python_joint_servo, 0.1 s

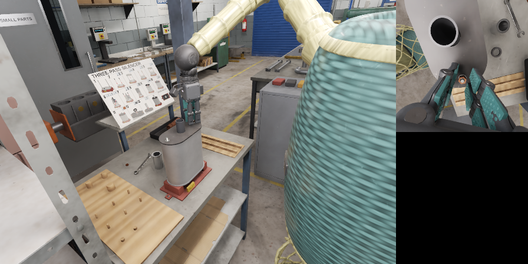R joints 150 51 25 132 -70 -61 13, 540 -286 264, 0 0 -100, 67 -74 0, 24. Torso joints 749. Base. Camera 240 414 627, 32 -81 -49, -94 -33 -7
arm.servo_j([2.623, 0.888, 0.443, 2.298, -1.216, -1.069, 0.220])
arm.gripper.move(0.024)
torso.move(0.749)
base.move(0.000, 0.000, 0.000)

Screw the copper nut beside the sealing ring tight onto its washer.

arm.servo_j([2.588, 0.931, 0.496, 2.295, -1.239, -1.118, -0.210])
